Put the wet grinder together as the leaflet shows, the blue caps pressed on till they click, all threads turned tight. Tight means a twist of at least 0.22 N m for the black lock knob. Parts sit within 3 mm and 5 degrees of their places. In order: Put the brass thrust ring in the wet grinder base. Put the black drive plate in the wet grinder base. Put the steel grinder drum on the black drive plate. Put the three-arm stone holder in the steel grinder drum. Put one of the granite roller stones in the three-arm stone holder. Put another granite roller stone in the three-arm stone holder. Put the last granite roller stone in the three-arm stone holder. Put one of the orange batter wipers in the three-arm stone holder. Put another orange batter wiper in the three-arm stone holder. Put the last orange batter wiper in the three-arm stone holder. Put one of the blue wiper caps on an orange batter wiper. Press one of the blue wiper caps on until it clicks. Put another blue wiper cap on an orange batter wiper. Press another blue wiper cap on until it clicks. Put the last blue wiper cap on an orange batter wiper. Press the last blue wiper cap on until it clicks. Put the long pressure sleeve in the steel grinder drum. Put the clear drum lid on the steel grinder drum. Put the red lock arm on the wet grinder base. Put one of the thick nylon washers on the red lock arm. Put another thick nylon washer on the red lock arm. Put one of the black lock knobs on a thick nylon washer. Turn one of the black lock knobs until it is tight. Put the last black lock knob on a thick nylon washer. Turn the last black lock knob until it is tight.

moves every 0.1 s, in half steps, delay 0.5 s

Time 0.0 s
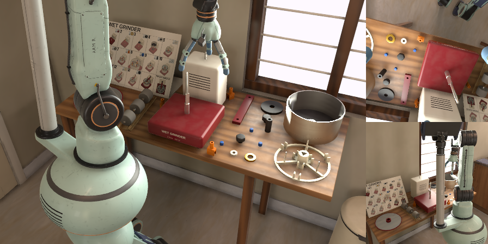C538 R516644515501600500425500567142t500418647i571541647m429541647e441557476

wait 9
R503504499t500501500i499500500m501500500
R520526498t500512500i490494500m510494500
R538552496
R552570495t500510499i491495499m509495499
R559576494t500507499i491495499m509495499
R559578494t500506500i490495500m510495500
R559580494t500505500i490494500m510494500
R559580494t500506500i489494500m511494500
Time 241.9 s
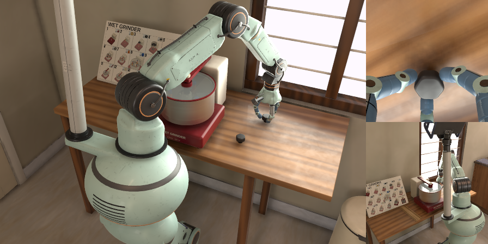C538 R585738567501600500489500599034t500477647i523513647m477513647e533614533

hold
R500482500
R500460500
R498430499
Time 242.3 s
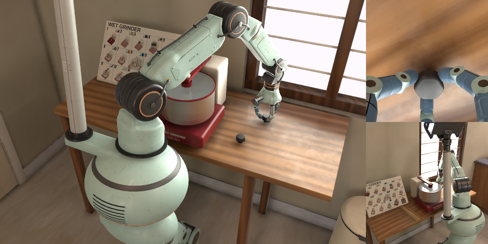C538 R585738567501600500489500599031t500479646i522512646m478512646e533614533

R494410500500496500500
R481400499500482500500
R462404498499468502500
R445410497499454502500
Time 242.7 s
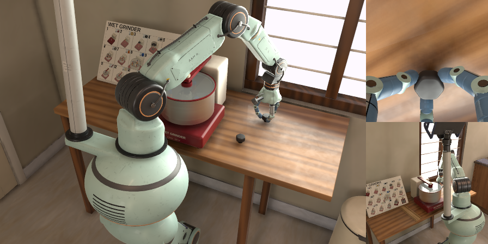C538 R585737567501600500489500599030t500479646i521512646m479512646e532613532

R435416495500442500500
R429422495500436500500
R424426495499434502500
R422428494499432502500
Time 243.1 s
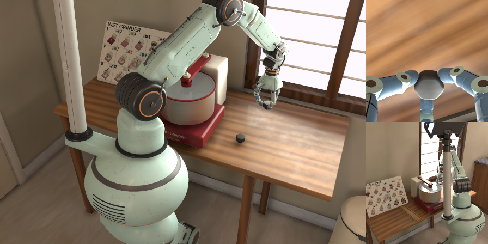C538 R584719566501600500483500599030t500479646i521512646m479512646e526601529

R422428494499430502500
R422428494497432501500
R422430496498432499500
R418434495500430500500
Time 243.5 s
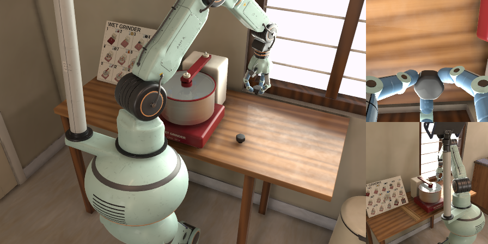C538 R570700566501600501445500584030t500479646i521512646m479512646e513584524

R414440493499430502500
R410452494499430502500
R405462494499428502500
R399470493499428502500i483492492m516493493
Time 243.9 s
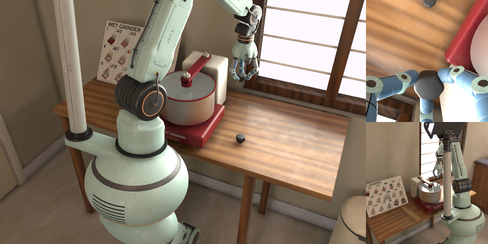C538 R553684565501600500411501545030t500479646i521512646m479512646e498571516

R397480493499430502500
R402490492499434502500
R409496495499440502500
R428500497499452502500
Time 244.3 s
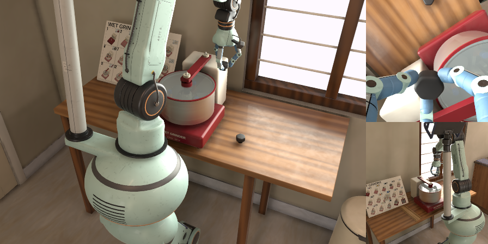C538 R531670563502600501401502486030t500479646i521512646m479512646e481562503

R447502498499466502500
R472500499501482503500
hold
R502500501500500500500
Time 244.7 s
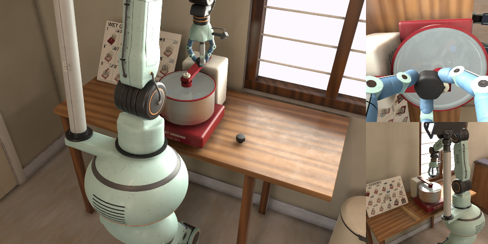C538 R511666562501600501418502443030t500480646i521512646m479512646e473559496

hold
hold
R501508503
R505516504499500502500
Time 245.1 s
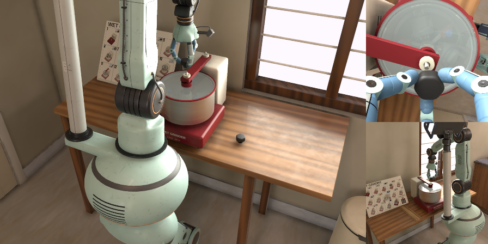C538 R499666561501600501437501423030t500480646i521512646m479512646e471558491

R505522504
R503524503
R500522500
R498518499
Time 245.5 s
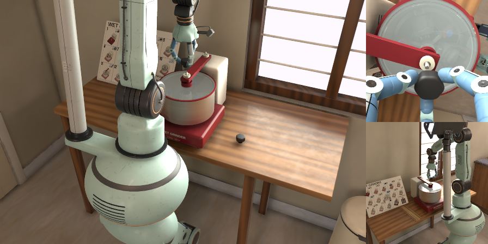C538 R499666562501600501437501422030t500480646i521512646m479512646e471558491

R500514500
R500514500
hold
hold
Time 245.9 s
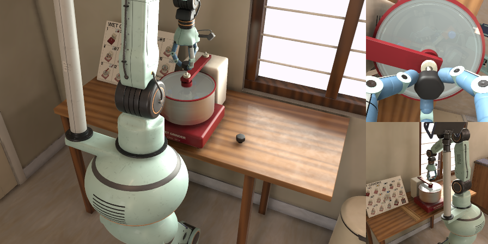C538 R500670562500600501437501422030t500480646i521512646m479512646e472558495

hold
R500504500500546500500
R500504500500592500500
R497504501500608500500
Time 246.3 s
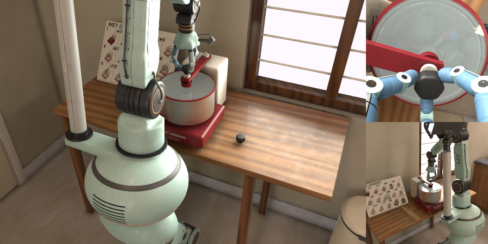C538 R500674562500600501437501422030t500480646i521512646m479512646e473559497

R497504501500610500500
R499504502500612500500
R499504502500610500500i481494492m514493494
R498504504500612500500
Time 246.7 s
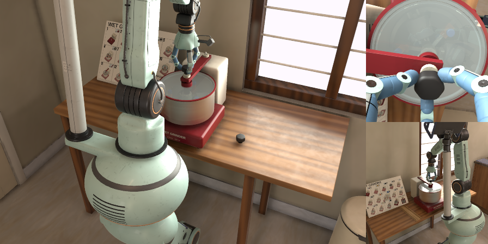C538 R500673562500600501421501439030t500480646i522512646m479512646e473559497

R498504504500610500500
R498504506502612501500
R498504506502610501500
R500504506500612500500i480496492m513493494
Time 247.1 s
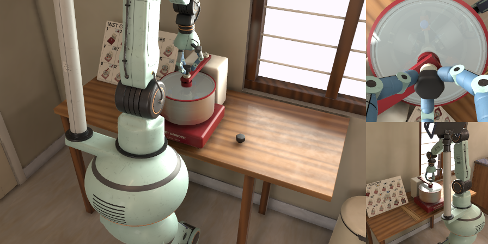C538 R500674562501600500402501518030t500479646i523511646m480512646e473559497

R500504506500610500500
R500502506502612501500
R501502507502612501500
R501504507500610500500
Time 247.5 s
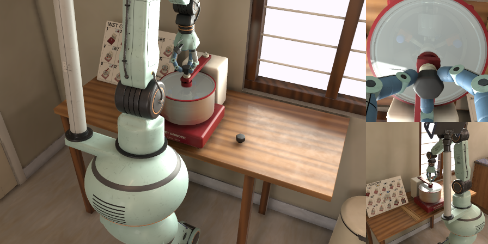C538 R500674561500600500447500585030t500478646i522510646m480512646e473559497

R503502508501610498500
R503502508501612498500
R504502506503612499500
R505502504502612501500i484496493m516496494
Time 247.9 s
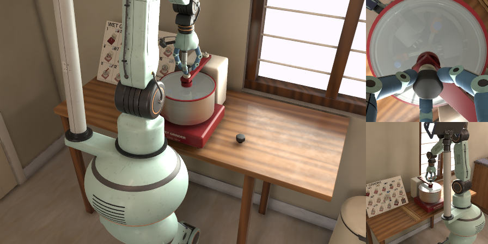C538 R500674561500600500527500596030t500478646i521511646m479510646e473559497

R505502504500610500500
R505502504501612498500
R505502504501610498500
R506502502500610500500
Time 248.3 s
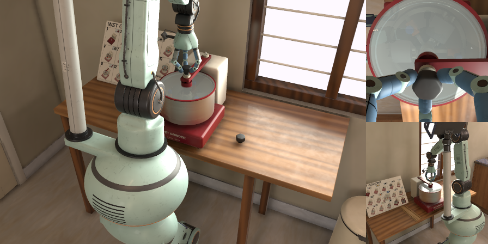C538 R499674562500600500589500545030t500478646i520511646m478510646e473559497

R506502502500612500500
R504502502501612498500t500513495i485494493m518496493
R504502500501610498500t500509496i489495495m513496495
R503502499500610500500t500503499i496498499m505498499
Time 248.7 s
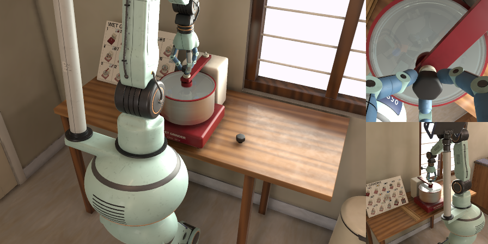C538 R500674562500600500593500464030t500478646i520512646m478510646e473559497

R503502499500604500500t500498500i501500500m499499500
R503502499500566500500t500496500i502501500m497501500
Rt500494500i503502500m495502500
Rt500496500
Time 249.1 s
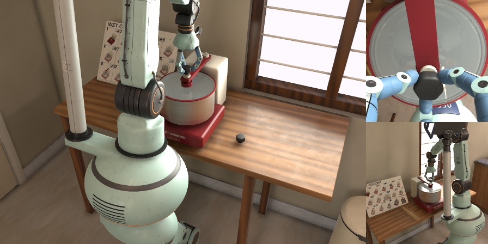C538 R500674562500600501536500407030t500479646i520512646m478511646e473559497

Rt500496500m499501500
R500500500500492500500i501501500
R500500500500454500500t500498500i501501500m501501500
R500500500500412500500i501501500
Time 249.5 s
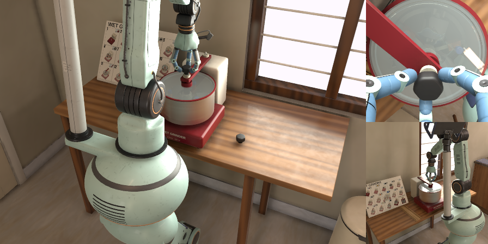C538 R500674562500600501477501403035t500476646i522513646m475512646e473559497

R500500500501392498500i501500500
R500500500501388498500
R498500499500388500500i501500500
R500500500500390500500
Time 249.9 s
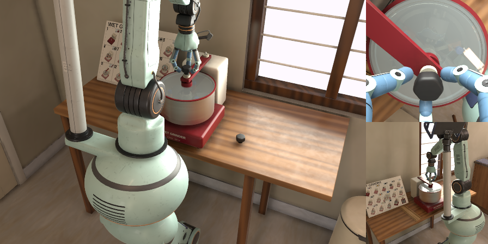C538 R500674562500600501484501401042t500471646i524514646m473514646e473559497

R500500500500388500500
R500500500500388500500
R500500500500390500500
R500500500500390500500
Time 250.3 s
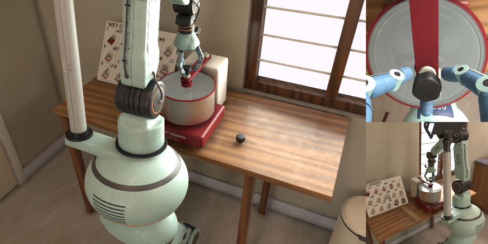C538 R500674562500600501568500427043t500471646i525515646m474514646e473559497

R500500500498388499500
R500500500498388499500
R500500500500386500500
R500500500500388500500
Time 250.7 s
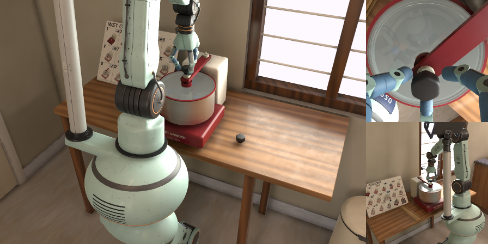C538 R500674562500600501600500493043t500471646i526515646m474514646e473559497

R500500500500388500500
R500500500500390500500
R500500500500388500500
R500500500500388500500
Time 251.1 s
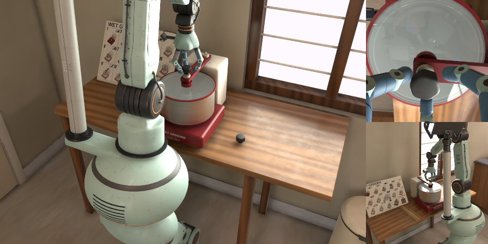C538 R500674562500600500571500570043t500471646i526515646m474514646e473559497

R500500500500390500500
R500500500500388500500
R498500499500386500500
R498500499500388500500
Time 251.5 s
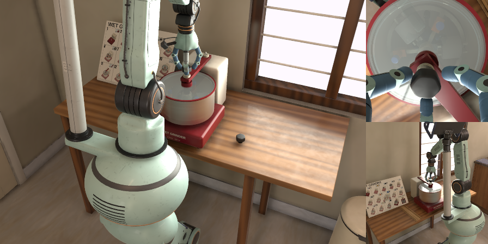C538 R500674562500600501494499600043t500471646i526515646m474514646e473559497

R500498500500390500500
R500498500501390498500
R500500500501388498500
R500500500500386500500t500504500i496498500m504498500
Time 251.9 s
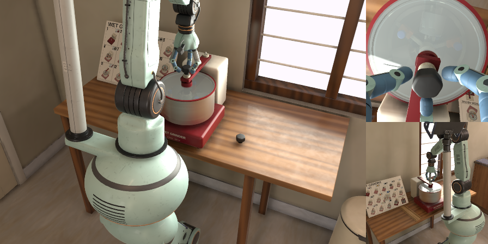C538 R500674562500600501421500561043t500471646i526515646m474514646e473559497

R500500500500388500500
R500500500500396500500i496498500m504498500
R500500500500436500500t500504500i496498500m504498500
R500500500500484500500i501500500m504498500
